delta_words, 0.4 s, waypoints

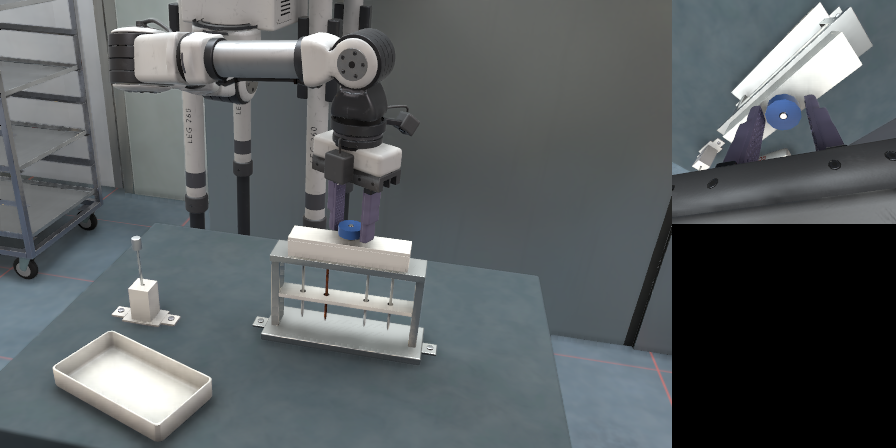R 41 377 746, 0 100 -1, 76 -1 -65, 43. Base. Camera 562, 2 45 89, 100 -5 0

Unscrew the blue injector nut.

R left 1 down 1 cw 56 B500500500
